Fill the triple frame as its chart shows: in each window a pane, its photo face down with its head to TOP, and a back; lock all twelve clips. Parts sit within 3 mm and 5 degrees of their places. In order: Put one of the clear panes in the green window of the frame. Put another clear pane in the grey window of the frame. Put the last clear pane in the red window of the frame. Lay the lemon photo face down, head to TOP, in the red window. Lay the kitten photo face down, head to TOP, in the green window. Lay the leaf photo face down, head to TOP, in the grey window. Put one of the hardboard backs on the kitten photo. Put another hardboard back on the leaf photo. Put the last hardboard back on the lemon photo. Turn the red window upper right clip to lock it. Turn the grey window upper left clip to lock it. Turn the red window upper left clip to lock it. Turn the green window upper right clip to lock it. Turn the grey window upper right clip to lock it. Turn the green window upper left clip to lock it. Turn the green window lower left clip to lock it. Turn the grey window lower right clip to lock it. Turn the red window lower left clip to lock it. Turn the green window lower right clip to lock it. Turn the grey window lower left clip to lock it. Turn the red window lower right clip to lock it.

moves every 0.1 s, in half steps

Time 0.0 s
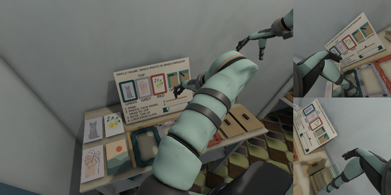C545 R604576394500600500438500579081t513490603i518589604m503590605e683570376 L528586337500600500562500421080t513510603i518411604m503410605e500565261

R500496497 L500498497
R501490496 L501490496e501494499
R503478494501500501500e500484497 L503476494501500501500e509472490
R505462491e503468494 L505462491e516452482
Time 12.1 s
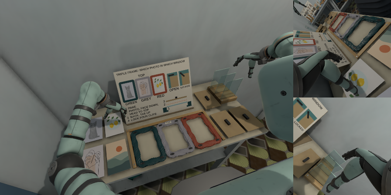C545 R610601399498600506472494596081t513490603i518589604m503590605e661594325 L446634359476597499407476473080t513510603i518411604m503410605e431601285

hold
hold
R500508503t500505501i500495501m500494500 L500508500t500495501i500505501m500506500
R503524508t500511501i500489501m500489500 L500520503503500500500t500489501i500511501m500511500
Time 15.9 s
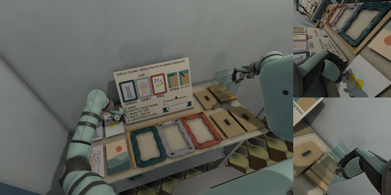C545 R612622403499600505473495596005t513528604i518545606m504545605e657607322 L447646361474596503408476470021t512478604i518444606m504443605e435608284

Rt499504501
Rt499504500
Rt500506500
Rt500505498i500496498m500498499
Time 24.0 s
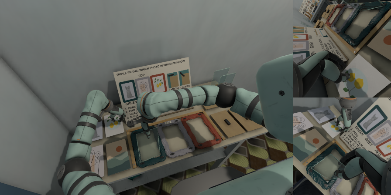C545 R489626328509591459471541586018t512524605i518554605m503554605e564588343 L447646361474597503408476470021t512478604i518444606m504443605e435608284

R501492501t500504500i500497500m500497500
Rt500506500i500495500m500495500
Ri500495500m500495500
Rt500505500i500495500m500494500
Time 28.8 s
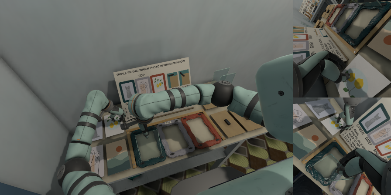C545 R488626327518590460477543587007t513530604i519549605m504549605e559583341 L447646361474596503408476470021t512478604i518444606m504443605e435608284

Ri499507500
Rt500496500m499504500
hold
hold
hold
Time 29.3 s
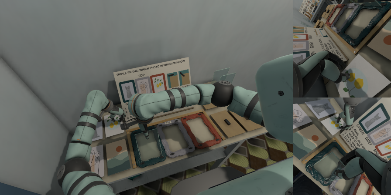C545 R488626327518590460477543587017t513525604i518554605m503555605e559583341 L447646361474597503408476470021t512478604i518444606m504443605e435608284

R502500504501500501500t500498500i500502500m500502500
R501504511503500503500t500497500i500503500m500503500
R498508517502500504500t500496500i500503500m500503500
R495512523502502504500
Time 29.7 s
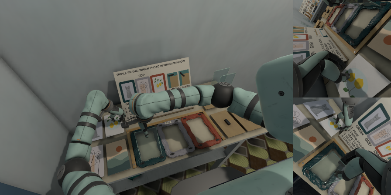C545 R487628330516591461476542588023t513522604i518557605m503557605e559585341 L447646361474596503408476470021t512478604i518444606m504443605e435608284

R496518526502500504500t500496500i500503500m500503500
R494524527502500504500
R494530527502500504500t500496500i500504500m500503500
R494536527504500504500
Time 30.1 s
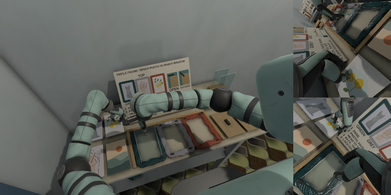C545 R485634337514591462475540588029t513518604i518560605m503560605e560590340 L447646361474597503408476470021t512478604i518444606m504443605e435608284

R497540524504502504500t500497500i500503500m500503500
R498540520503502506500i500502500
R498540517t500498500
R499538513502500504500
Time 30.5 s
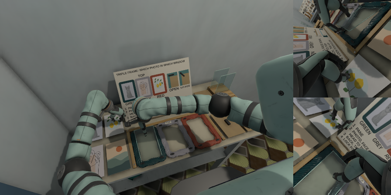C545 R484644341511592463475538589034t512516604i518563606m503563605e560595338 L447646361474596503408476470021t512478604i518444606m504443605e435608284

R499532510
R500528506
R502520504
R503512503
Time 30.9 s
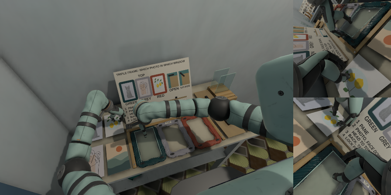C545 R483650343510593464474538589035t512515604i518563606m503563605e560599336 L447646361474597503408476470021t512478604i518444606m504443605e435608284

R500506506e496494502
R500500508e494486503
R499496510
R498494511
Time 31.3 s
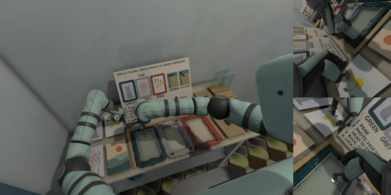C545 R483651345510593464474538589035t512515604i518563606m503563605e560597337 L447646361474597503408476470021t512478604i518444606m504443605e435608284

R499494510
R500492508e494486503
R502494504
hold
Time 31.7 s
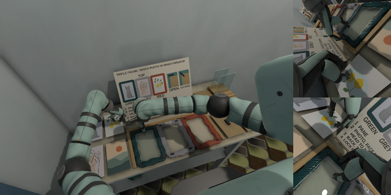C545 R482651347510593464474538589035t512515604i518563606m503563605e559595337 L447646361474597503408476470021t512478604i518444606m504443605e435608284

hold
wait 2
R514476502503500500500t500505500i500494500m500495500
R529456510504500501500
R553454521506500503500i500495500
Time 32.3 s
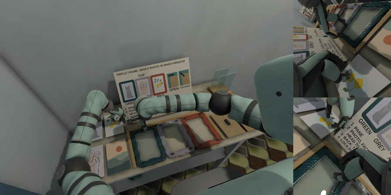C545 R485646348510593466474536590028t512518604i518559606m503560605e562594340 L446646361474597503408476470021t512478604i518444606m504443605e435608284

R578460530509500502500m500499500
R591464537510500504500t501507499i500495499m500498500
R597466539510500504500t501500500i500499500m500499500
R597466539510500501500t501505499i500497499m500498499
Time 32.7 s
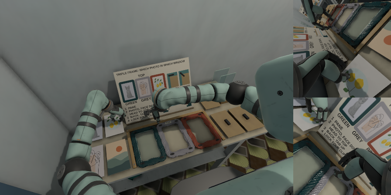C545 R503639357506596473473528592020t513523604i518555605m503557605e582591350 L447646361474597503408476470021t512478604i518444606m504443605e435608284

R597466539510500501500t500498501i500503500m501500500
R597464539510500501500
R598466541511500502500m500501501
R598466541511500502500
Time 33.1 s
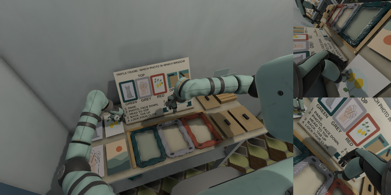C545 R524632366504598482473519594023t513521605i518557605m504557605e604588354 L447646361474597503408476470021t512478604i518444606m504443605e435608284

R598466541510500501500
R598466541510500501500
R597466539511500502500
R597466539511502502500e592490473
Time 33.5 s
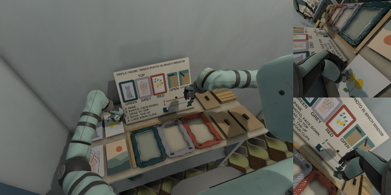C545 R545625375502600491472510596024t513521605i518558605m503558606e626584352 L447646361474597503408476470021t512478604i518444606m504443605e435608284

R598468541511502502500
R597468542511500502500
R596470543511500502500
R594474548510500501500
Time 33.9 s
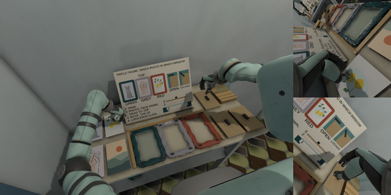C545 R566618385500600499472501596024t513521605i518558605m503558606e645580343 L447646361474596503408476470021t512478604i518444606m504443605e435608284

R593476552507500501500
R592480556506500503500
R591484561506500503500
R588488564
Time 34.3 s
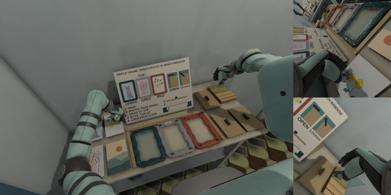C545 R587614398498600504472496596024t513521605i518558605m503558606e657575333 L447646361474596503408476470021t512478604i518444606m504443605e435608284

R584492565
R578496566
R572498563
R553498546
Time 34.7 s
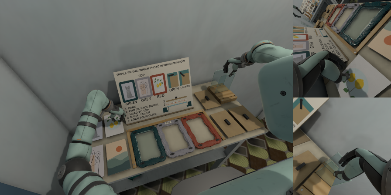C545 R605614413498600504472496596024t513521605i518558605m503558606e659575332 L447646361474596503408476470021t512478604i518444606m504443605e435608284

R532496527504502498500
R515496511
R503496500501500499500
hold
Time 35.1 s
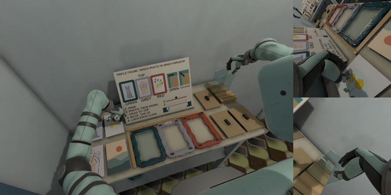C545 R609614417498600505472495596024t513521605i518558605m503558606e659575332 L447646361474596503408476470021t512478604i518444606m504443605e435608284

hold
R499498499
hold
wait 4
R497496494
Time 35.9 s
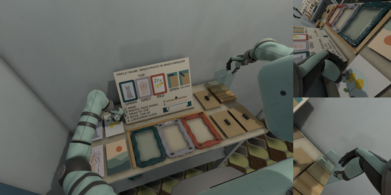C545 R609614418498600505472495596024t513521605i518558605m503558606e659575332 L447646361474596503408476470021t512478604i518444606m504443605e435608284

hold
hold
hold
R494502495501502499500
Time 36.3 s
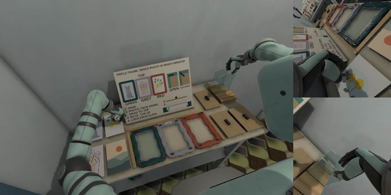C545 R609614417499600505473494596024t513521605i518558605m503558606e659575332 L447646361474596503408476470021t512478604i518444606m504443605e435608284

R490506491501504499500
R491514492
R498520496
R500518497
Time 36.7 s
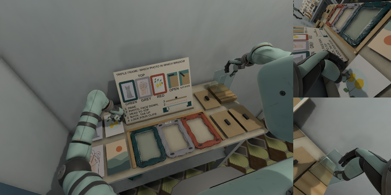C545 R607618416499600506474494596024t513521605i518558605m503558606e659577332 L447646361474596503408476470021t512478604i518444606m504443605e435608284

R500512497
R500506497
hold
hold
Rt500504500i500498501m500496500
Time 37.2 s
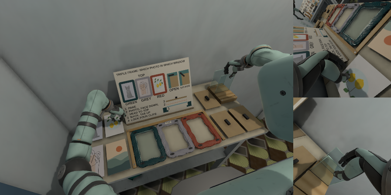C545 R607620416499600506474494596024t513521605i518558605m503558606e659578332 L447646361474596503408476470021t512478604i518444606m504443605e435608284

Rt500506500i500496501m500494500
Rt500506500i500495500
Rt500506500i500493500m500494500
Rt500505500i500493500m500494500
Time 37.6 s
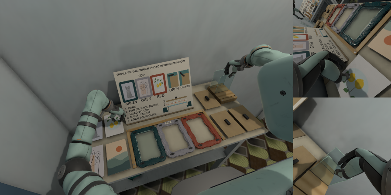C545 R607620416499600506474494596013t513527605i518553606m503552606e659578332 L447646361474596503408476470021t512478604i518444606m504443605e435608284

Rt500505500i500494500m500494500
Rt500505499i500493499m500494499
Rt500505499i500493499m500494499
Rt499505500
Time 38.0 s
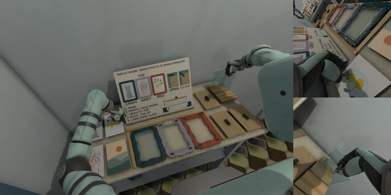C545 R607620416499600506474494596000t513532604i518545605m503545605e659578332 L447646361474596503408476470021t512478604i518444606m504443605e435608284

Rt500501500i500498500m500499500
Rt500505498i500497499m500499499
Rt501510495i499494497m500497498
Rt501513494i499492496m501496497
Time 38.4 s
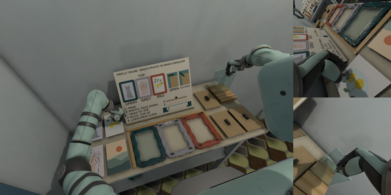C545 R607620416499600506474494596000t513534604i518543605m503544605e659578332 L447646361474596503408476470021t512478604i518444606m504443605e435608284

R500494497
R500484497t501512496i499492497m501495498
R499472499
R499460499
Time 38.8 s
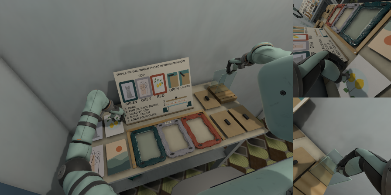C545 R607616416499600506474494596000t513534604i517543605m504544605e659577332 L447646361474596503408476470021t512478604i518444606m504443605e435608284

R499450499
R499446499
R497450494
R490464475496500499500
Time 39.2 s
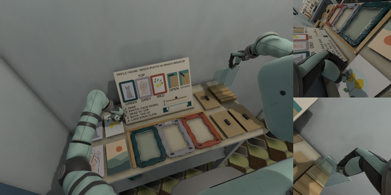C545 R607606416499600505474495596000t513534604i517543605m504543605e658573332 L447646361474596503408476470021t512478604i518444606m504443605e435608284

R481482453493500499500
R471494428490498499500
R464500408487498499500
R458504400487500499500
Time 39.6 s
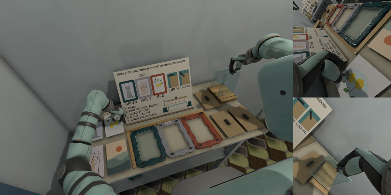C545 R600605399500600498474502596000t513534604i517543605m504543605e662568329 L447646361474596503408476470021t512478604i518444606m504443605e435608284

R453506400486500501500
R446508405484498499500
R436510410484498499500
R427510417484498499500
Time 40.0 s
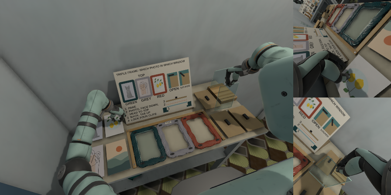C545 R587608378501599488473511596000t513534604i517543605m504543605e662566328 L447646361474596503408476470021t512478604i518444606m504443605e435608284

R421510423484498499500
R414512431484498499500
R409512439486500501500
R405512444487500499500
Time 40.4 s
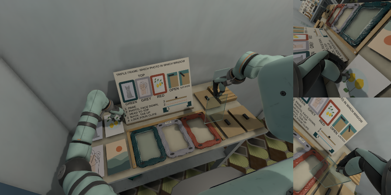C545 R568611364502598478473522594000t513534604i517543605m504543605e650569340 L447646361474596503408476470021t512478604i518444606m504443605e435608284

R405512447487498499500
R406512449489498501500
R406512449489500501500
R407512448489500501500
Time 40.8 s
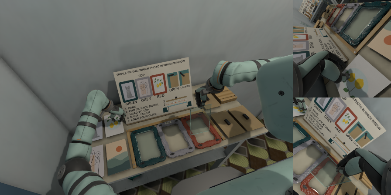C545 R547614353503595469473530591000t513534604i517543605m504543605e630570351 L447646361474596503408476470021t512478604i518444606m504443605e435608284

R408512449489498501500e399514528
R411512452489498501500e402518519
R417512454490500502500e409514512
R440508465493500502500e434510505
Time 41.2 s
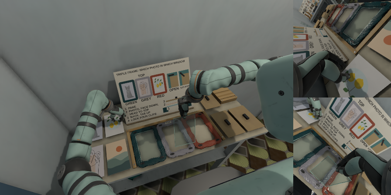C545 R528618342504592462472538588000t513534604i517543605m504543605e608572356 L447646361474596503408476470021t512478604i518444606m504443605e435608284

R464504478496500502500
R485498489
R498498496499500501500
hold
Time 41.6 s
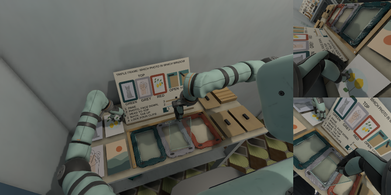C545 R524618340504592460472539588000t513534604i517543605m504543605e602572356 L447646361474596503408476470021t512478604i518444606m504443605e435608284

hold
hold
hold
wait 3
R506498500
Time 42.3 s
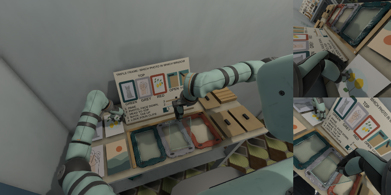C545 R524618341503592460472539588000t513534604i517543605m504543605e602572356 L447646361474596503408476470021t512478604i518444606m504443605e435608284

hold
hold
hold
R500504503502498504500
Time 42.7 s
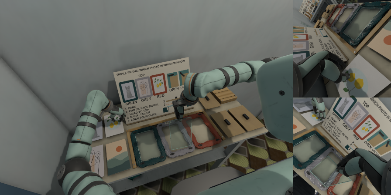C545 R524618341503592461472539588000t513534604i517543605m504543605e602572356 L447646361474596503408476470021t512478604i518444606m504443605e435608284

R500514506505498507500
R502516504
R503514500
R507508498
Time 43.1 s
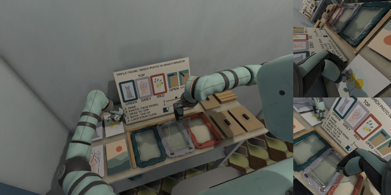C545 R524622342501593462470536588000t513534604i517543605m504543605e604576356 L447646361474596503408476470021t512478604i518444606m504443605e435608284

Rt502512495m500496498
R494502495501496493500
R481506488505492486500
R485502487504494490500
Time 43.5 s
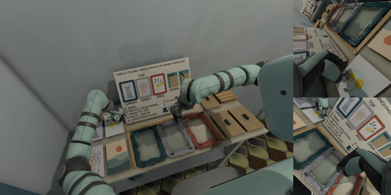C545 R522624341508593464469537588000t513534604i517543605m504543605e599575356 L447646361474596503408476470021t512478604i518444606m504443605e435608284

R498494487
R505494488
R508496488t501509497i500493497m500497499
R505498491t500503499i500498499m500499499
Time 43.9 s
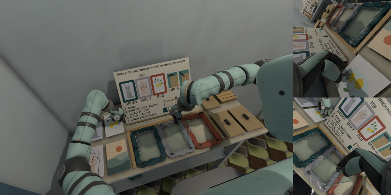C545 R523623339509593464469537588000t513534604i517543605m504543605e598574356 L447646361474596503408476470021t512478604i518444606m504443605e435608284

R503500494t500499500i500501500m500501500
R503502497t500499500i500502500m500502500
R503502497t500498500i500502500m500502500
Rt500498500i500502500m500503500
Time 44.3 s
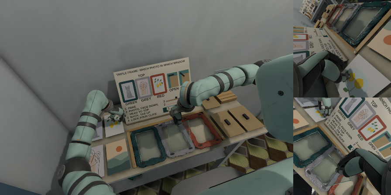C545 R523624338509593464469537588001t513532604i517546605m504545605e598574356 L447646361474597503408476470021t512478604i518444606m504443605e435608284

Rt500494500i500507500m500507500
Rt500493500i500508500m500509500
hold
hold
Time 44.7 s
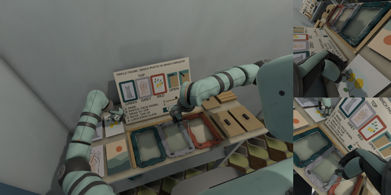C545 R523624338509593464469537588015t513526604i517553605m504554605e598574356 L447646361474596503408476470021t512478604i518444606m504443605e435608284

Ri501502500
hold
hold
R502502504t499497500i500502500m500502500
R499508510501502499500t499496500i500503500m500503500
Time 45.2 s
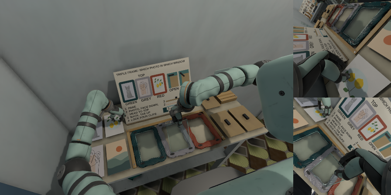C545 R523625339509593464469537588019t513524604i518555605m504555605e598575356 L447646361474596503408476470021t512478604i518444606m504443605e435608284

R498514514
R497520519499502499500t500497500i500502500m500503500e497526497
R497526521499502499500t500497500i500503500m500503500e498534496
R495532523501502499500e498534496
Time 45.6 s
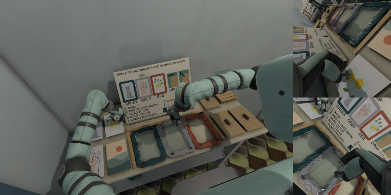C545 R521630344510592463471538588026t512520604i518559605m504559605e597579355 L447646361474596503408476470021t512478604i518444606m504443605e435608284

R496536526503502500500t500496500i500503500m500503500e497534494
R494538527503502500500i500502500e497536494
R495540523501502499500t500496500i500503500m500503500
R495542517
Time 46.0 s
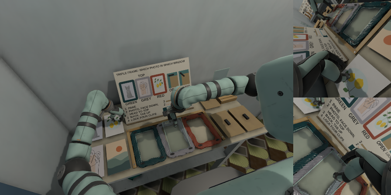C545 R520640350511593464473538589033t512517604i518562605m504562605e596586354 L447646361474596503408476470021t512478604i518444606m504443605e435608284

R497540516501502501500
R498538514501502501500
R499532510
R500528506
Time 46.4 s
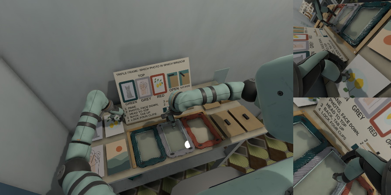C545 R519648353510593464474538589035t512515604i518563605m504563605e596592353 L447646361474596503408476470021t512478604i518444606m504443605e435608284

R500520503
R500512503500502500500
R500506506
R500500508
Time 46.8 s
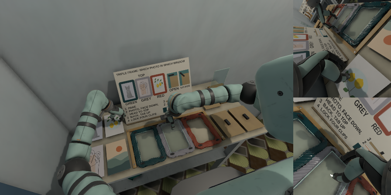C545 R518651354510593463475538589035t512515604i518563605m504563605e595595352 L447646361474596503408476470021t512478604i518444606m504443605e435608284

R499496510
R498496511
R498494511
R499492510
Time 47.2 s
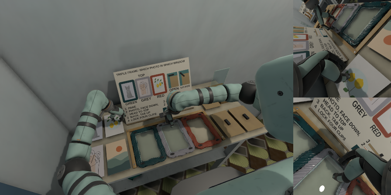C545 R517651357510593464475538589035t512515604i518563605m504563605e594595352 L447646361474596503408476470021t512478604i518444606m504443605e435608284

hold
hold
hold
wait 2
R513476504503500500500t500505500i500495500m500495500
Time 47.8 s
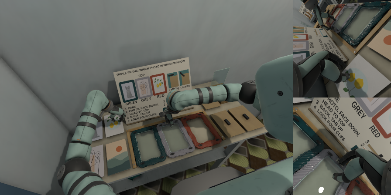C545 R518650357510593464475538589035t512515604i518563605m504563605e594594352 L447646361474597503408476470021t512478604i518444606m504443605e435608284

R525454512504500501500
R548450522509500502500i500495500
R568452532513500504500i500498500m499500500
R581452539514500505500t501506499i500496499m500499499
